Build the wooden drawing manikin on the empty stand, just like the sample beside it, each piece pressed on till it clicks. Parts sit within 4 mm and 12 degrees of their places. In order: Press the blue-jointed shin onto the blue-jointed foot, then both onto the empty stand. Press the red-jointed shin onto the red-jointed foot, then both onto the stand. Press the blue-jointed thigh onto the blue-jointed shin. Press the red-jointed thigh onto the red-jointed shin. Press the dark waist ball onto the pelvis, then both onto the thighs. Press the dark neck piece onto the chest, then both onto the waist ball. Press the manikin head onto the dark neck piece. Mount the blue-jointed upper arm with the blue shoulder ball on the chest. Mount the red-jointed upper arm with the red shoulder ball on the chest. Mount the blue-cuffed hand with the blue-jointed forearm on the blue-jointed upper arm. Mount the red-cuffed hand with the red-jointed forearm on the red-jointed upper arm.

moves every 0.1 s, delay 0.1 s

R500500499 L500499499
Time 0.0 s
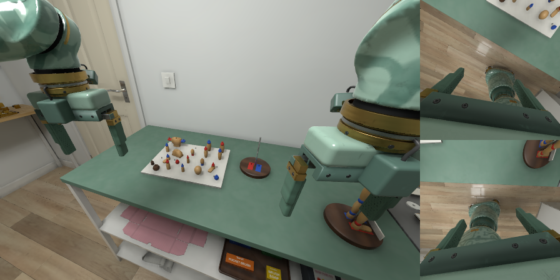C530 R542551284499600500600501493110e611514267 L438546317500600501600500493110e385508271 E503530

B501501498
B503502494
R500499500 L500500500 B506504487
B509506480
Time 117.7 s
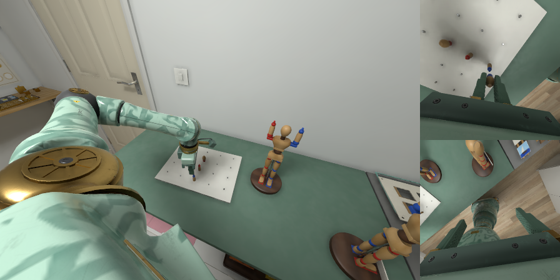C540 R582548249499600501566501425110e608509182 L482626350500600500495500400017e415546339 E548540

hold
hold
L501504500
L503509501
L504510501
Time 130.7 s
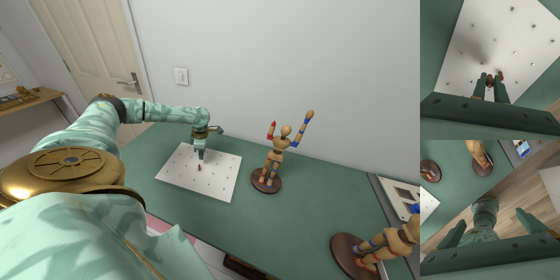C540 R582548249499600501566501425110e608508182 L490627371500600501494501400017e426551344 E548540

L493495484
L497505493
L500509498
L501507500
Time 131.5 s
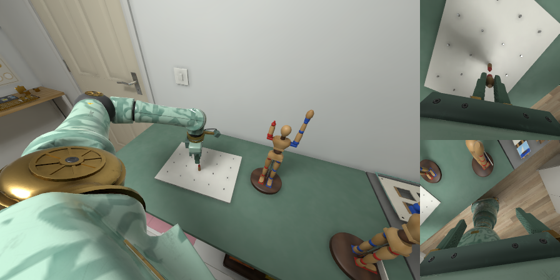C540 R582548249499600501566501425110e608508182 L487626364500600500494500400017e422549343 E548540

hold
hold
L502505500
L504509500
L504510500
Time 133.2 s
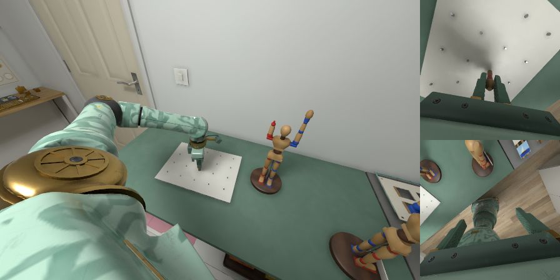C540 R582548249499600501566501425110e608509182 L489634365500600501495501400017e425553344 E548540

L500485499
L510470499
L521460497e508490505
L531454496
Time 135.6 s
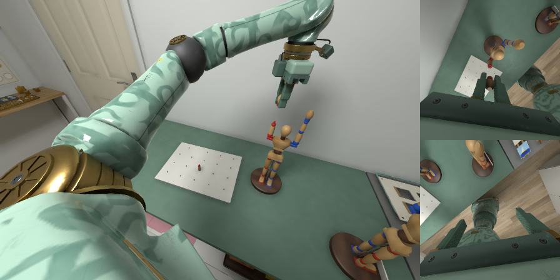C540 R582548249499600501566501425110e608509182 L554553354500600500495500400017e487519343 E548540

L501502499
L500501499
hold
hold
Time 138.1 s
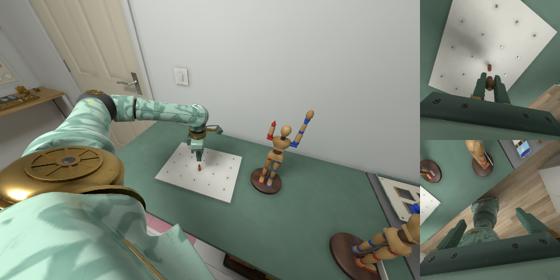C540 R582548249499600501566501425110e608509182 L489622365500600500494500400017e423549343 E548540

L501508500
L501506500
L501503499
L501502499
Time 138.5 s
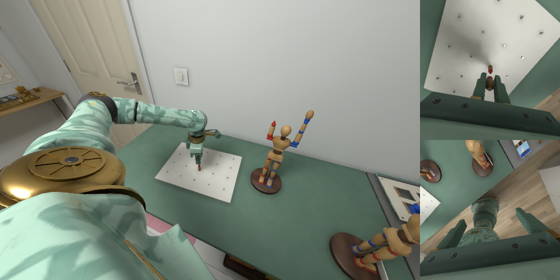C540 R582548249499600501566501425110e608509182 L488627365500600500494500400017e423550343 E548540

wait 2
L500499500
hold
L500500500
L500504499
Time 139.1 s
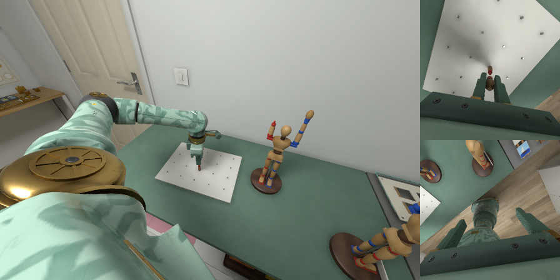C540 R582548249499600501566501425110e608509182 L488628365500600500495500400017e424550343 E548540

L500509499
L501510499
L502509500
L502507500
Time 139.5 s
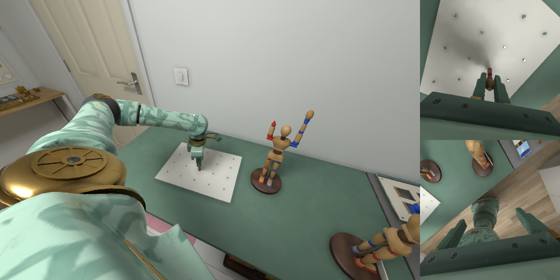C540 R582548249499600501566501425110e608509182 L489632365500600500495500400017e425551344 E548540

L500506499
L499504499
L499502500500500500516
hold
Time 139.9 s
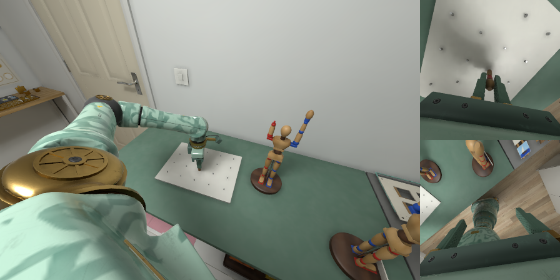C540 R582548249499600501566501425110e608509182 L489634365500600500495500400017e425552344 E548540

hold
hold
L500498499
L500491499
L500482500
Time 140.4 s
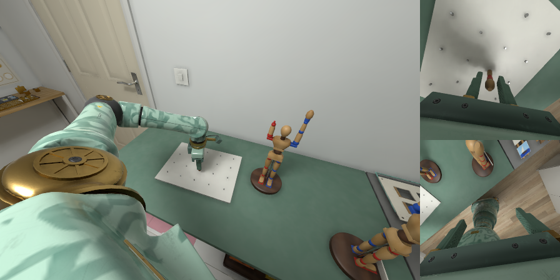C540 R582548249499600501566501425110e608509182 L489634365500600500495500400033e425552344 E548540

L500475500
L500474500
L500483500
L500493500500500500467
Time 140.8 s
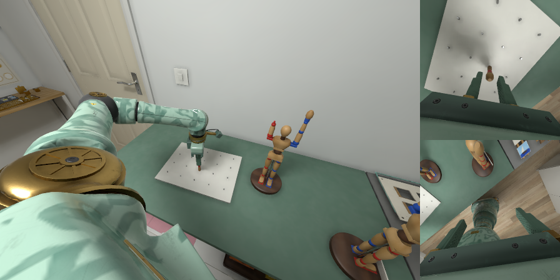C540 R582548249499600501566501425110e608509182 L489625365500600500495500400033e423550343 E548540

hold
L500499500
hold
L500500500
L499504500
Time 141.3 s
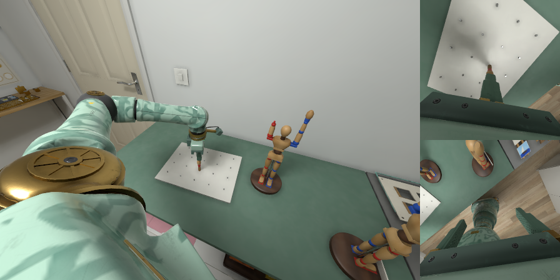C540 R582548249499600501566501425110e608509182 L489624365500600500495500400000e423549343 E548540

L499508499
L500510499
L500510499
L499514499
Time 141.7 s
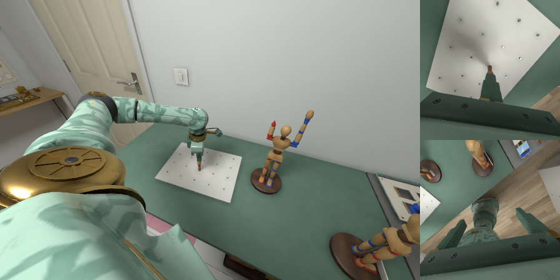C540 R582548249499600501566501425110e608509182 L489625365500600500495500400000e424550344 E548540

L499517500
hold
L498517499
hold
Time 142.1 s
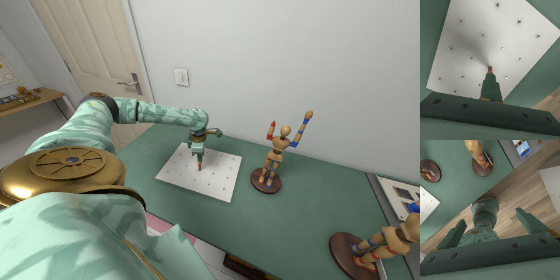C540 R582549249499600501566501425110e608509183 L490626366500600501495501400000e424550345 E548540

L497516499
L497510499
L498504499
L499499500
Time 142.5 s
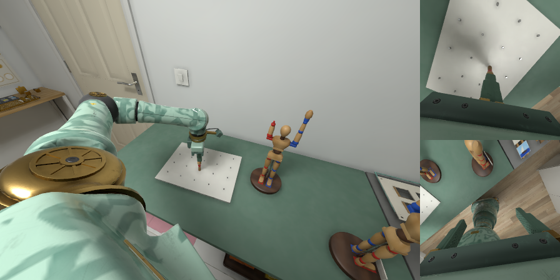C540 R582548249499600501566501425110e608509182 L489626365500600501495501400000e424550344 E548540

L499494499
L500493499
L500495499500500500533
L500498500
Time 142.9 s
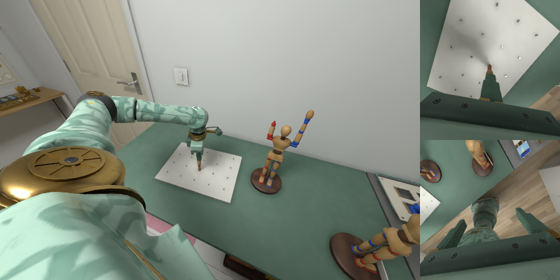C540 R582548249499600501566501425110e608509182 L489624365500600500495500400000e423549343 E548540

hold
hold
L500502500
L500512500
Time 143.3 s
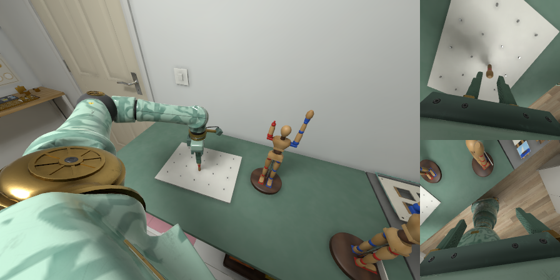C540 R582548249499600501566501425110e608509182 L489624365500600500495500400033e423549343 E548540

L499522499
L499520499
L499512500
L500506500
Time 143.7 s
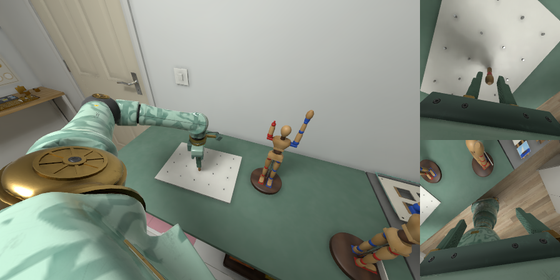C540 R582548249499600501566501425110e608509182 L489631365500600500495500400033e424551343 E548540

L500504499500500500467
hold
hold
hold
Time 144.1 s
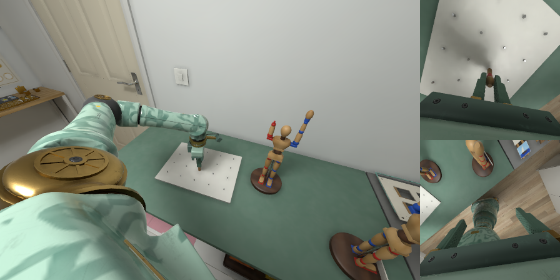C540 R582548249499600501566501425110e608509182 L489632365499600500494500400017e425552344 E548540

L500499500
L500493500
L502485500
L510473498
L520463497
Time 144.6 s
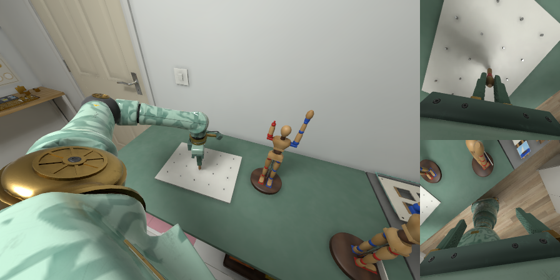C540 R582548249499600501566501425110e608509182 L490628365500600500495500400017e425551344 E548540

L531455496e517492509
L538452495500500500500e526491512
L540452495
L540451494
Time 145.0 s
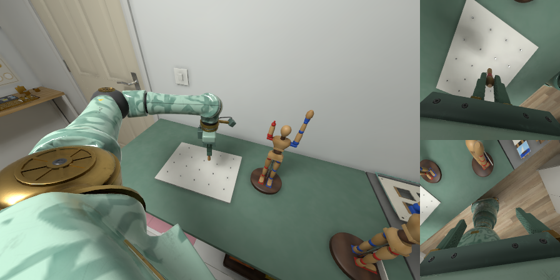C540 R582548249499600501566501425110e608509182 L502609363500600500495500400017e431548347 E548540

L540452494
L540452494
L540452494
L540451494
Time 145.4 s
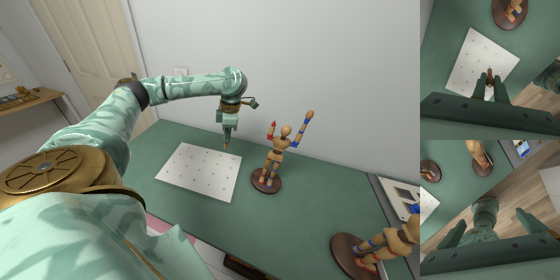C540 R582548249499600501566501425110e608509182 L517592360500600500495500400017e446543351 E548540

L539452494
L539452494
L540451495
L539453494
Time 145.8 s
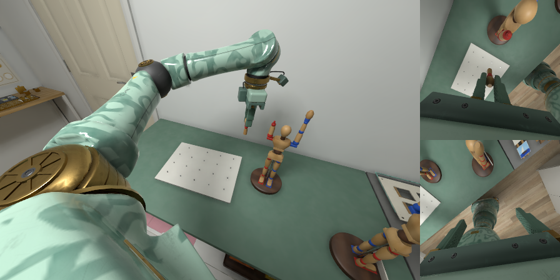C540 R582548249500600501566501425110e608509182 L535569357499600500495500400017e464533351 E548540

L537455494
L535458495
L528469496
L520483497
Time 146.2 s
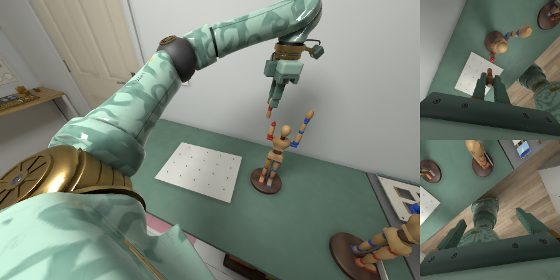C540 R582548249499600501566501425110e608509182 L550551355499600500495500400017e481520345 E548540

L511497498
L504506499
L501509500
L501506500
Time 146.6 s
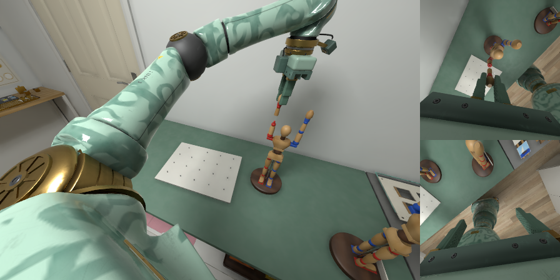C540 R582548249499600501566501425110e608509182 L555551354500600500495500400017e488518342 E548540

L500504500
L500502499
hold
hold
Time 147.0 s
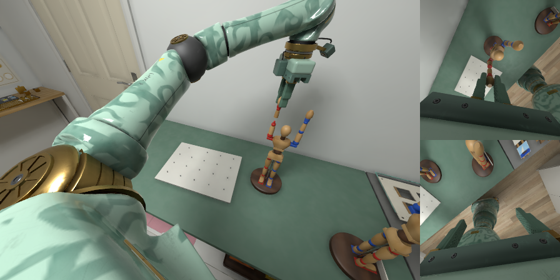C540 R582548249499600501566501425110e608509182 L555552354500600500495500400017e488519342 E548540

hold
L499504499
L499509499
L500510500
L501508500
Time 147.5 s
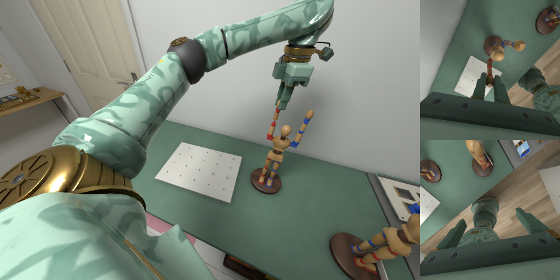C540 R582548249499600501566501425110e608509182 L555555354500600500495500400017e487520343 E548540

L501508499
L500507499
L499504499
L499501500500500500516
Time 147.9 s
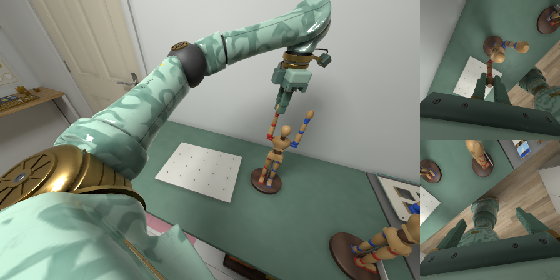C540 R582548249499600501566501425110e608509182 L555558354500600500495500400017e487522344 E548540

hold
L500501500
hold
L499498499
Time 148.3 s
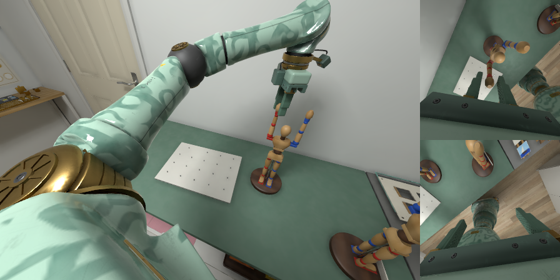C540 R582548249499600501566501425110e608509182 L555558354499600500495500400033e487523344 E548540

L499492499
L500486500
L500480500
L500479499
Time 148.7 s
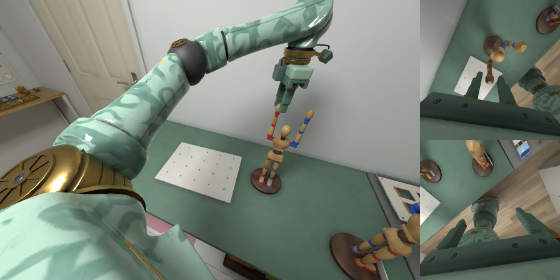C540 R582548249499600501566501425110e608509182 L555554354500600500495500400033e487521343 E548540

L499485499
L499493500
hold
hold
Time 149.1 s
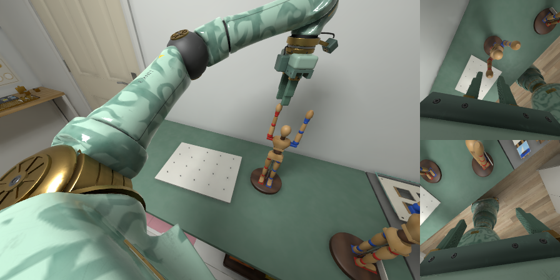C540 R582548249499600501566501425110e608509182 L555549354499600500495500400033e488517342 E548540

L500500499
L500500499500500499467
hold
L499500500500500500500
hold
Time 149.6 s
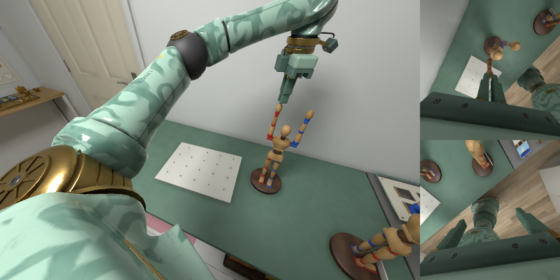C540 R582548249499600501566501425110e608509182 L555549354500600500495500400006e488517342 E548540

L500501499
L500505499
L499508500
L499510500
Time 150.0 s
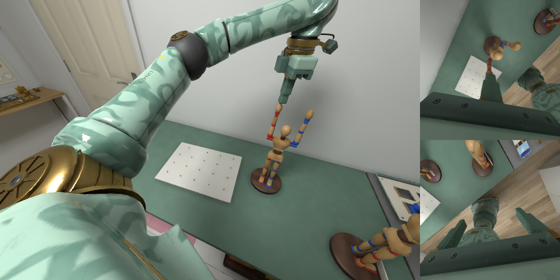C540 R582548249499600501566501425110e608509182 L555551354500600500495500400000e488518342 E548540

L499511500
L500514500
L500515501
hold
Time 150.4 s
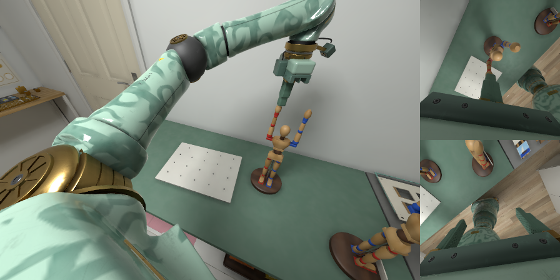C540 R583548249500600501566501425110e609509182 L555552355501600501495501400000e488519343 E548540

hold
hold
L501511502
L501505501
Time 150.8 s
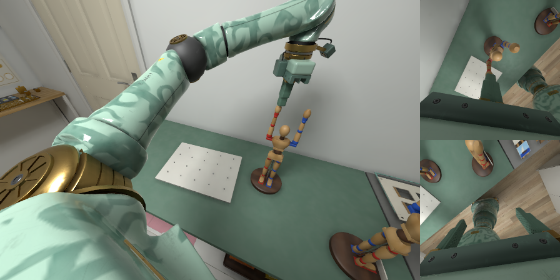C540 R583548249499600501566501425110e609509183 L555552355501600501495501400000e488519343 E548540

L501500501
L500495501
L500492500
hold
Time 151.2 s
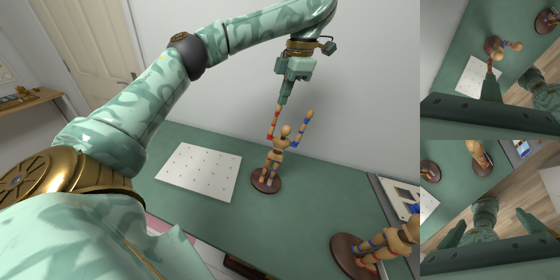C540 R582548249499600501566501425110e608509182 L555551354500600500495500400000e488518342 E548540

L499496499500500500533
hold
hold
L500500500
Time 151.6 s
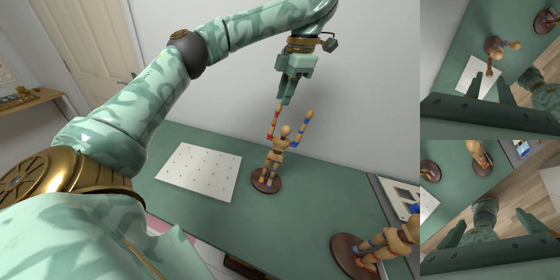C540 R582548249499600501566501425110e608509182 L555549354500600500495500400033e488517342 E548540

L500505499
L500515499
L499520500
L499518500
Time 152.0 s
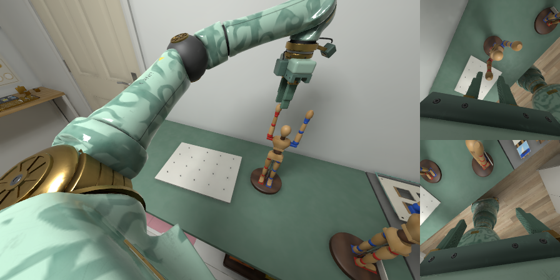C540 R582548249499600501566501425110e608509182 L555552354500600500495500400033e488519342 E548540

L499511500
L500506499
L500503499
hold
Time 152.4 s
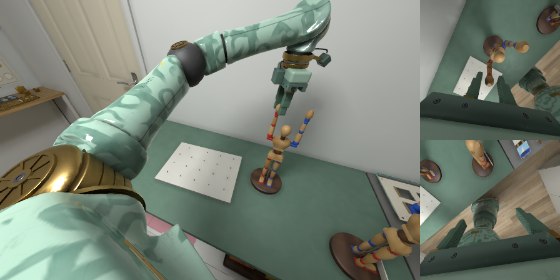C540 R582548249499600501566501425110e608509182 L555558354500600500495500400033e487522344 E548540

hold
L499499500500500500467
hold
hold
L500500500
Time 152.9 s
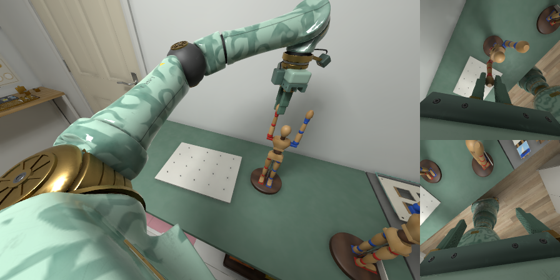C540 R582548249499600501566501425110e608509182 L555558354500600500495500400018e487522344 E548540

hold
L500499500
L500498499
hold
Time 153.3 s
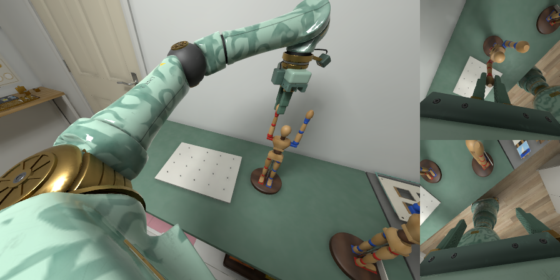C540 R582548249499600501566501425110e608509182 L555558354500600500495500400017e487522344 E548540

L499498500
hold
hold
L499498499500500500513
hold
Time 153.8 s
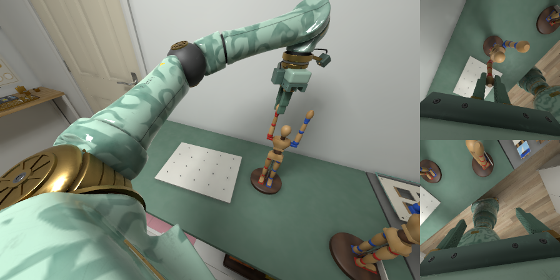C540 R582548249499600501566501425110e608509182 L555558354500600500495500400017e487522344 E548540

hold
hold
L500499500
L500495500
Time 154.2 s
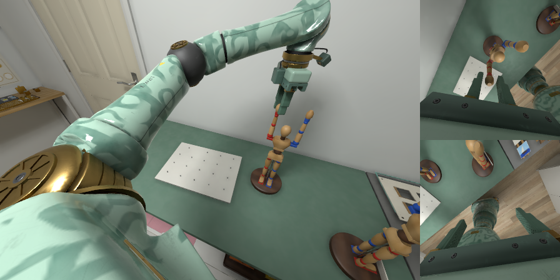C540 R582548249499600501566501425110e608509182 L555557354500600500495500400030e487522344 E548540

L500489499
L500483499
L498479500
L492480502
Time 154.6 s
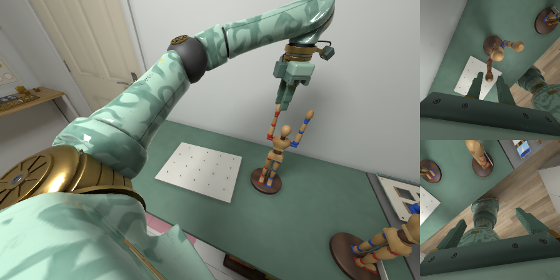C540 R582548249499600501566501425110e608509182 L555552354500600500495500400030e487519343 E548540

L483483505
L468490511
L455496515
L447499517
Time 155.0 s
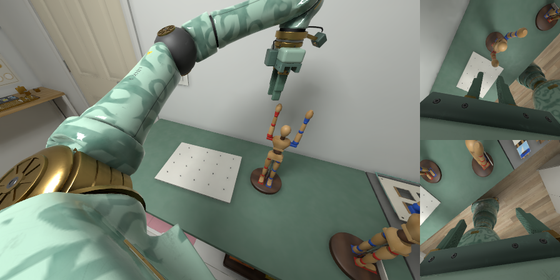C540 R582548249499600501566501425110e608509182 L546547358500600500495500400030e481516344 E548540

L445499518
L449499516500500500500
L455500514
L467500511
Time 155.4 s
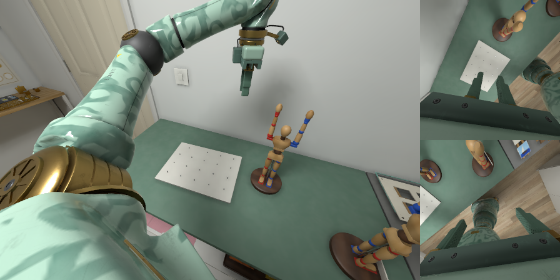C540 R582548249499600501566501425110e608509182 L525547365501600501495501400030e462517348 E548540

L479500507
L490499503
hold
hold
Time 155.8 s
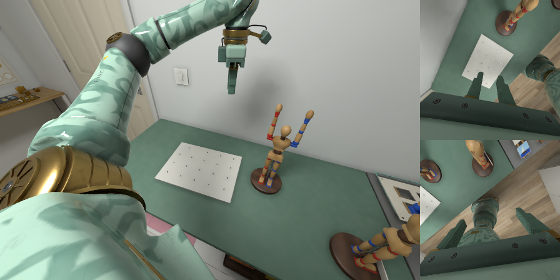C540 R582548249499600501566501425110e608509182 L517547368500600500495500400030e453519348 E548540

hold
hold
hold
hold
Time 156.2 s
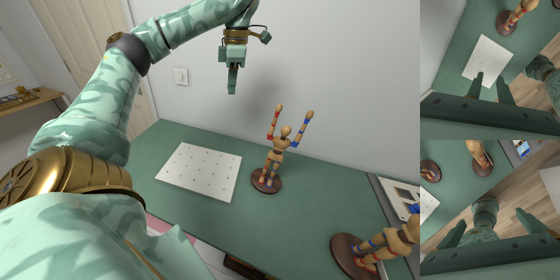C540 R582548249499600501566501425110e608509182 L518547368500600500495500400030e453518348 E548540

hold
hold
hold
hold
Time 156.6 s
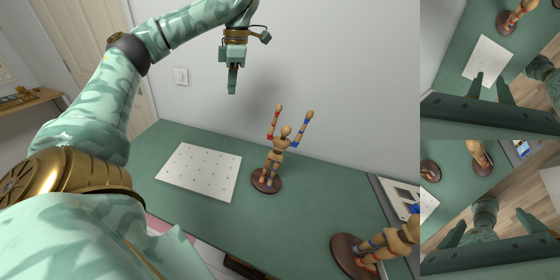C540 R582548249499600501566501425110e608509182 L518547368500600500495500400030e453518348 E548540

done
